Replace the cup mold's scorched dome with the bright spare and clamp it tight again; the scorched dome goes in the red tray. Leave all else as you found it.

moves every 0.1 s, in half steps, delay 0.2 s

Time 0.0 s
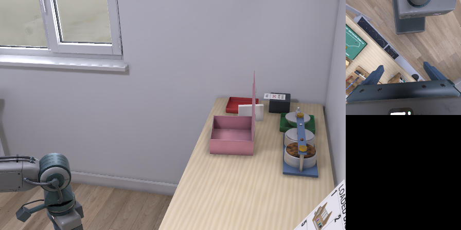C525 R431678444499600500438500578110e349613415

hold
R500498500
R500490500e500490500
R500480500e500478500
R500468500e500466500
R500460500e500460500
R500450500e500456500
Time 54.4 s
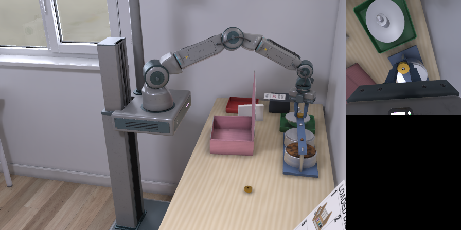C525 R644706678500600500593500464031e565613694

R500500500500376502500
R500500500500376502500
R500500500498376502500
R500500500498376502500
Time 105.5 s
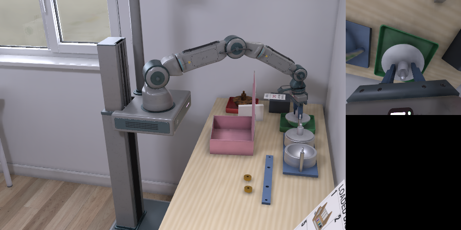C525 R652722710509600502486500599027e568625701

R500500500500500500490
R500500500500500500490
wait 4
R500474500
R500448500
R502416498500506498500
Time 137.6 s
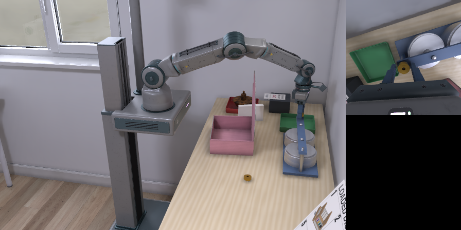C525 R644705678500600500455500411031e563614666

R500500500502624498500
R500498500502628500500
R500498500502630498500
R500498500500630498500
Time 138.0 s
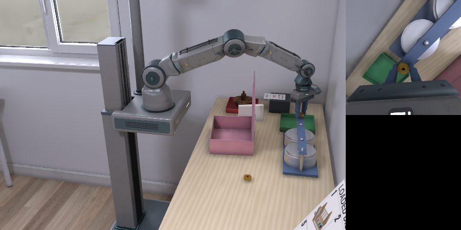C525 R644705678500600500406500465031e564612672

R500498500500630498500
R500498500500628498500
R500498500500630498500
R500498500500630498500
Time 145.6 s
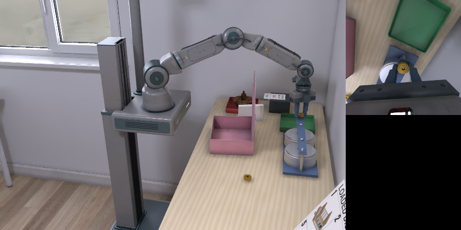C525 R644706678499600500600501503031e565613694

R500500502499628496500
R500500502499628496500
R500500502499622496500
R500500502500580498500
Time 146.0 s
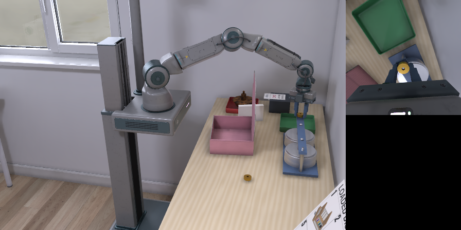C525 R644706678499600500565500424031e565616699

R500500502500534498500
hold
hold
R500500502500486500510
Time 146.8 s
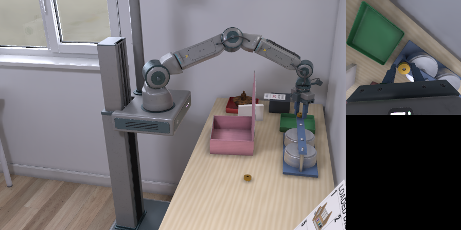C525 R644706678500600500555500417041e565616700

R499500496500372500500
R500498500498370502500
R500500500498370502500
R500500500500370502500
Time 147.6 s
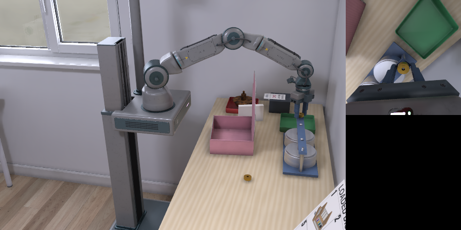C525 R644706678500600500571500570041e565612689

R500500500500370500500
R500500500498372500500
R500500500498372502500e500502480
R500500500498372502500
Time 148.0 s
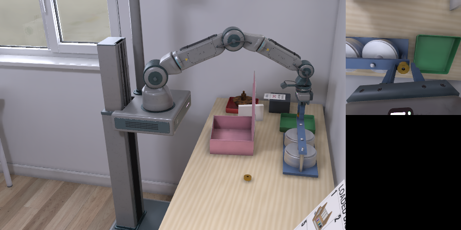C525 R644706678500600500489500599041e564611683

R498500498500370502500
R498500498500370502500
R500500498500370502500
R500500502500370500500
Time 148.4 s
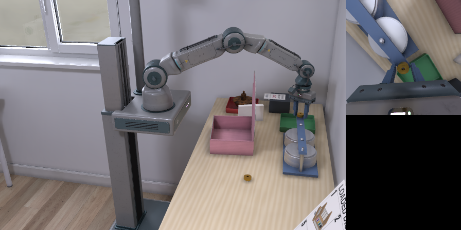C525 R644706678500600500416500554041e564611678

R500500502500372500500
R500500498500372500500
R500502498498372502500
R500502500498370502500
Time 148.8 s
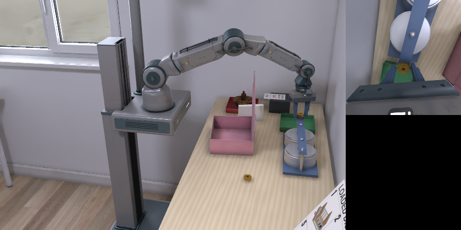C525 R644706678500600500405500468041e564612672

R500500502500378502500
R500498500500420500500
hold
R500500500500494500500
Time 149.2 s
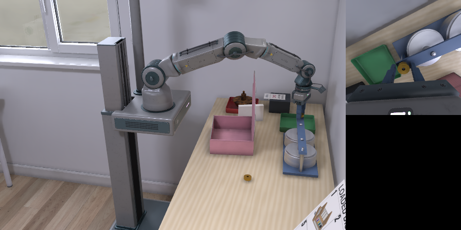C525 R644706678500600500455499411041e564614667

hold
hold
hold
R498500500502514500477
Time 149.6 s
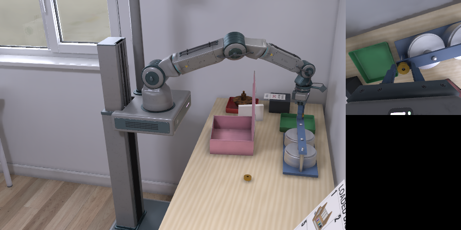C525 R644706678500600500457499410041e564614667

R498500500502534500500
R498500498500572498500
R498500500500604498500
R498500500500624500500
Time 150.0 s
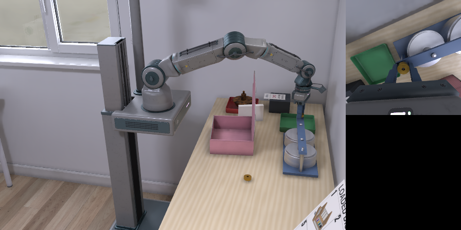C525 R644706678500600500437500422031e563613668

R498500500502630500500
R498500500502630498500
R498500500500630498500
R498498500500630498500
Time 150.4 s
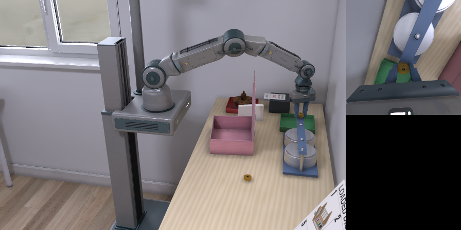C525 R644706678500600500400500498031e564612673

R498498500500630500500
R498498500500628498500
R498498500500628498500
R498498500500630498500
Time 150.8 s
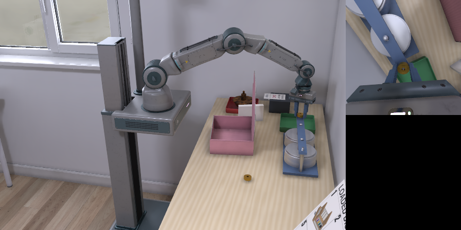C525 R644706678500600500436500577031e564611679

R498498500500630500500
R498498500500630500500
R498498500502630500500
R498498500502630498500
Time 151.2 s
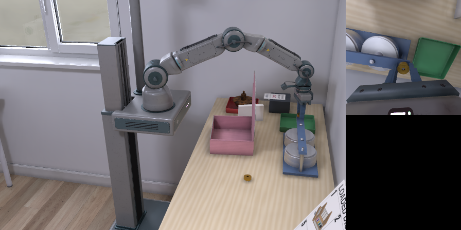C525 R644707678500600500520500598031e564611685

R498498500500630498500e501504536
R498498500500630500500
R498498500502630500500
R498498500502628498500
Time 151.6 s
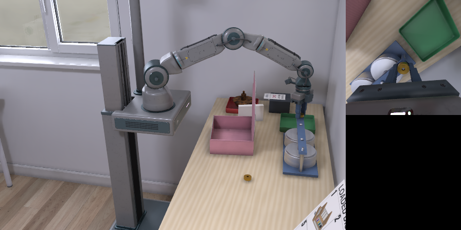C525 R644707678500600500583500555031e565612690

R498498500502628498500
R498498500500630498500
R498498502500630498500
R498498502500630498500
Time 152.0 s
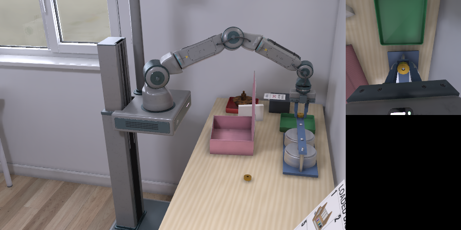C525 R644707678500600500591500460031e565614696

R498498502500620498500
R498498502500580498500
hold
R498496500500506500500
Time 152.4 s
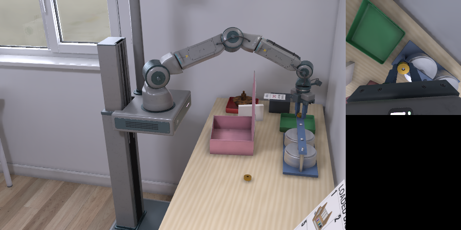C525 R644707678500600500537500407031e565616701

hold
hold
hold
R498496502500486500510
R498498502500466500509
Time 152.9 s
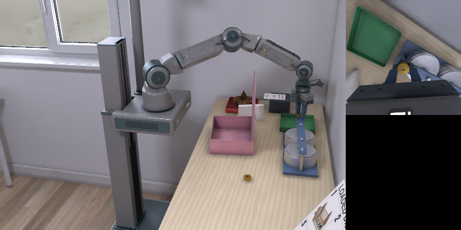C525 R644707678500600500534500406031e565616701

R500498500498428500500
R500502498498396500500e499492486
R500500498500376500500
R498500498500372502500
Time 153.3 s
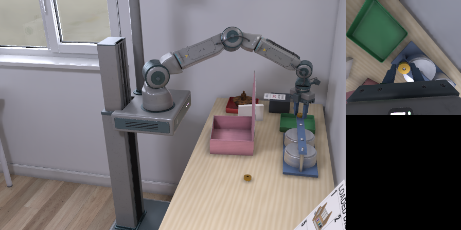C525 R644706678500600500571500429040e565615699

R500498498498370502500
R502500500498370500500
R500500500500370500500
R500500500500370502500
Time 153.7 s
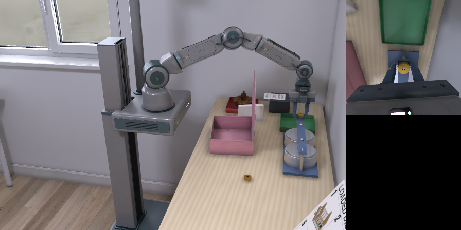C525 R644706678500600500599500511040e565613694

R500500498500372502500
R500500500498372500500
R498500500498370500500
R498500500500370500500
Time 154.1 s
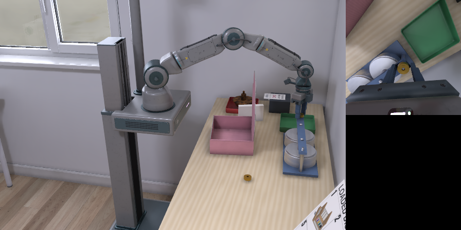C525 R644706678500600500554500584040e564611688

R500500500500372502500
R500500498500372502500
R500500500498370500500e500500478
R500500500498370500500
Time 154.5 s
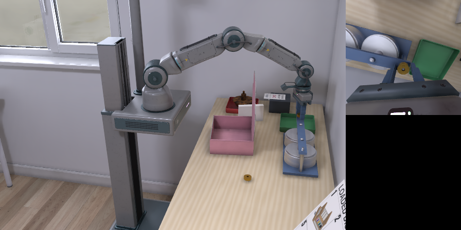C525 R644706678500600500468500595040e564611681

R500500500498370500500
R500500498500372502500
R500500498500372502500
R500500500500372500500
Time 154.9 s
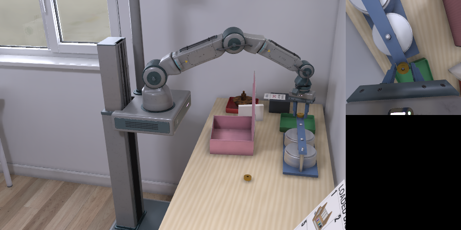C525 R644706678500600500406500534040e564611676

R500500500500370500500
R498502500500370500500
R500502500498370500500
R500500500498380500500
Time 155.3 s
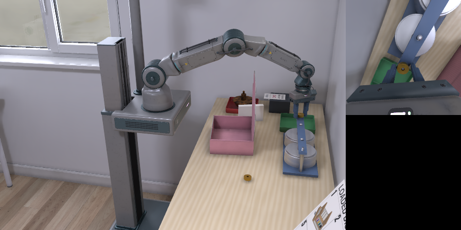C525 R644706678500600500409500458040e564612671

R500498500500420500500
hold
hold
hold
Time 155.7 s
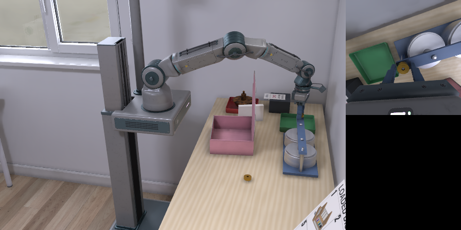C525 R644706678500600500456500410040e563614667

R502500502500514500478
R502500502500532500500
R500500502500568500500
R500500500500602500500
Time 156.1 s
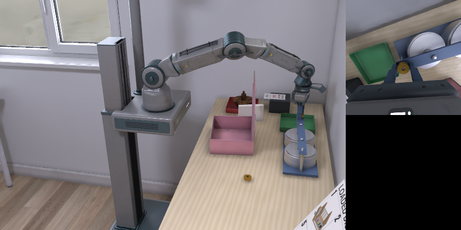C525 R644706678500600500448500414031e563614667

R500500500500620500500
R500500500500624500500
R500500500500624500500
R500500500500624498500
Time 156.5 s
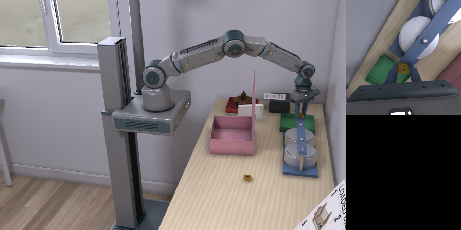C525 R644706678500600500404500473031e564612672

R500498500500624498500
R500498500500624498500
R500498500500624498500
R500498500500624498500
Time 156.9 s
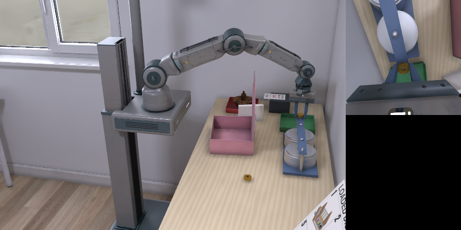C525 R644707678499600500417499555031e564612677

R500498500500624498500
R500498500500624498500
R500498500500624498500
R500498500500624498500
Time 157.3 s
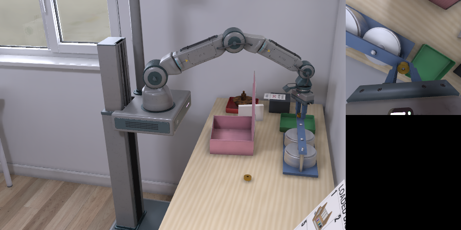C525 R644707678500600500487499599031e564611683

R500498502500624498500
R500496502500626498500e504506538
R500496502500626500500
R500496502500624498500
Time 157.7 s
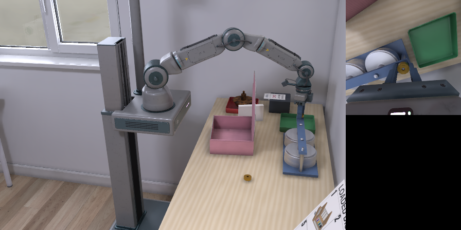C525 R644707678500600500567500574031e565612689

R500496502500624498500
R500496502500624498500
R500496502500624498500
R500496502500624498500
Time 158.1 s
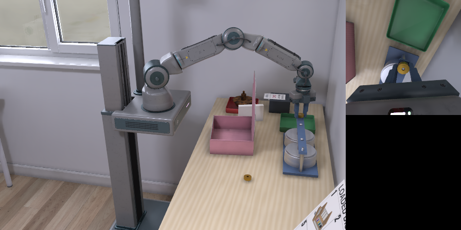C525 R644707678499600500600501498031e565614695

R500496500500626498500
R500498500500618498500
R498498500500578498500
R498498500
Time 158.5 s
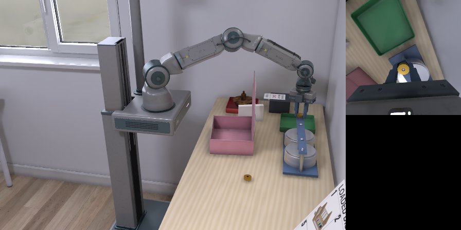C525 R644707678499600500566500425029e565616699

hold
R496498501500504500500
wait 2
R496498501500514500500
R496498499500526500500
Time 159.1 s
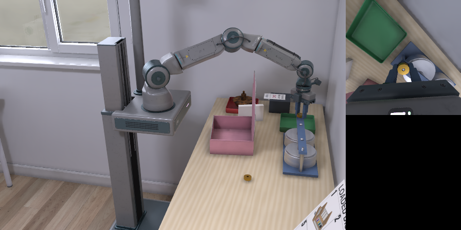C525 R645707678500600500554500416030e565617700

R496498501500534500500
R496498501500532500500
R498498500500522500500
hold
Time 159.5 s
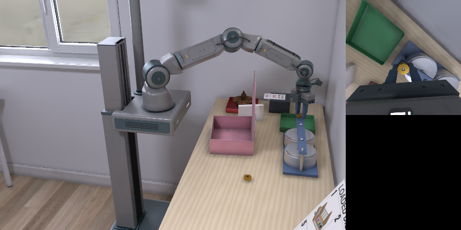C525 R644707678500600499541500409031e565617701

hold
R498500500500502500517
hold
hold
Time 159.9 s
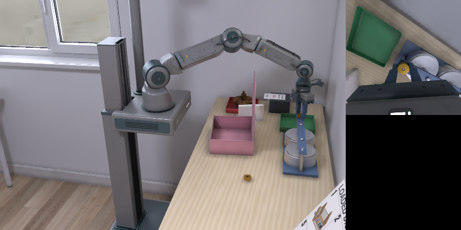C525 R644707678500600499535500406031e565617701

R500500500500500500500
hold
hold
R498478498
R497456495500496500500
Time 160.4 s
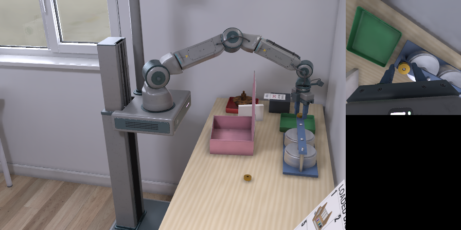C525 R644706678500600500535500406048e565617701

R489448474500488500500
R477460446500480500500
R462474412500468500500
R452482391500460500500
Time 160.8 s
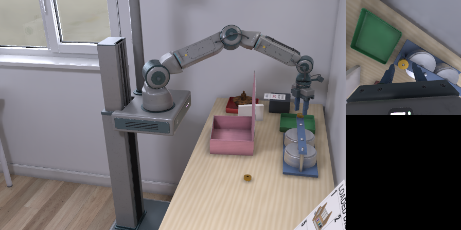C525 R643699675500600499539500408048e563611699

R443492379500452502500e487462444
R440500375500448502500
R436508376500442502500
R432514377500438500500
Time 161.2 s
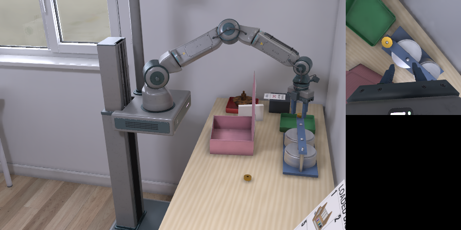C525 R633696654500600500564500423048e560603688

R431518379500432500500
R428522384500430500500
R426526386500426500500
R421532390500424502500
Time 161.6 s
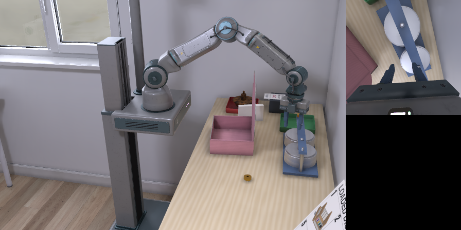C525 R620699629500600500591500458048e556598672

R417536394498424502500
R416540399498424500500
R411542404500426500500
R408546406500428500500
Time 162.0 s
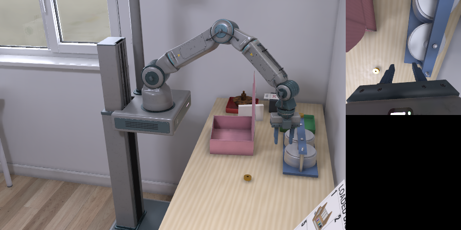C525 R604706607500600500600500508048e551597654

R405550411500432502500
R404552417500434502500
R405552425500440500500
R411550434500446500500
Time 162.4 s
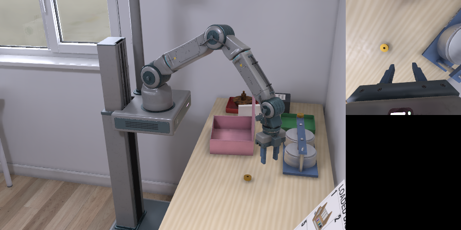C525 R586715589500600500584500554048e542599637

R429540449500458500500
R452526465498470500500
R476514482498484500500
R491504496
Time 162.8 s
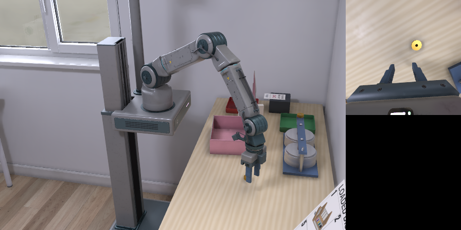C525 R570724577500600501561499579048e534602625

R500500500
hold
hold
hold
hold
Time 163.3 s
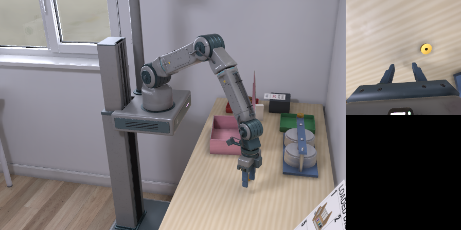C525 R568725575500600500557500582048e533602624

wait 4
R502496522
R506494548
R511492575500498500500
R511494585
R511508575500498500500
